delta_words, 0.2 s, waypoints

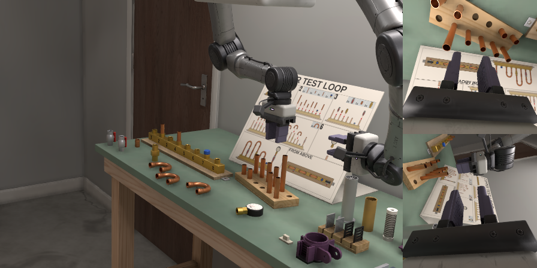R 354 353 1257, -57 1 82, 0 -100 1, 27. L 241 403 1499, 0 100 0, -60 0 80, 30. Base. Camera 586, 1 26 97, 100 -5 0

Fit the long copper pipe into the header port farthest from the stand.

R right 0 L right 22 down 6 near 28 tipaway 0 B500500500
